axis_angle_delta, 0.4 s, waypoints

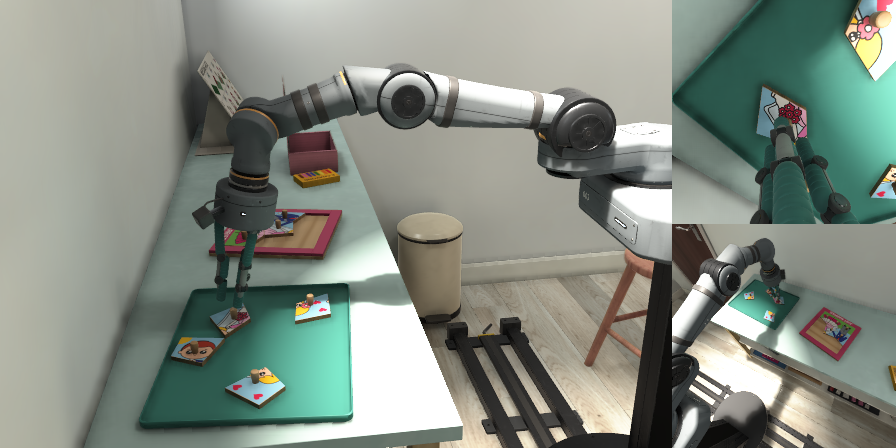R 795 29 57, 22 1 -98, -97 5 -22, 24. Base. Camera 689 1094 614, -7 -92 -38, -99 9 -5

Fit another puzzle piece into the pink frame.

position: 0.1 0.0 -2.7; rotation: -0.04 -0.04 1.00 0.5
